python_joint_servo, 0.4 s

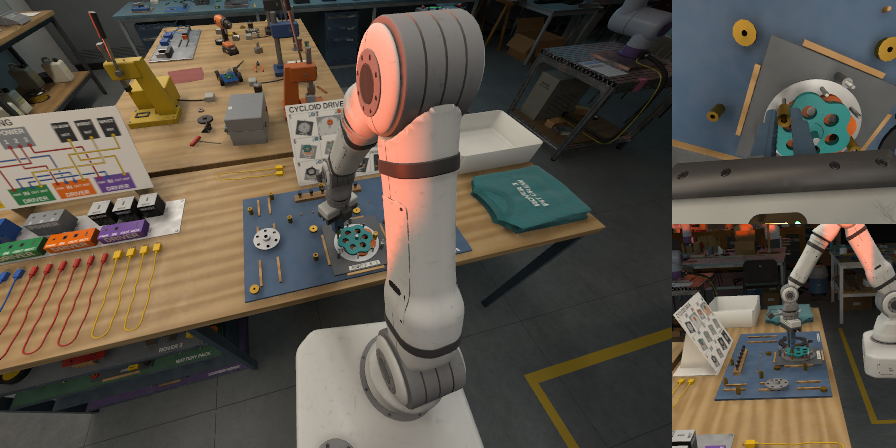R joints -11 23 125 0 31 -22, 471 82 87, 0 0 -100, 55 -84 0, 14. Torso joints 544. Base. Head -6 52. Camera -2 142 708, 61 -7 -79, -11 -99 0
arm.servo_j([-0.198, 0.405, 2.187, -0.001, 0.546, -0.379])
arm.gripper.move(0.014)
torso.move(0.544)
base.move(0.000, 0.000, 0.000)
head.move(-0.112, 0.906)

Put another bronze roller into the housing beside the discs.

arm.servo_j([-0.198, 0.423, 2.189, 0.000, 0.526, -0.379])
arm.gripper.move(0.000)
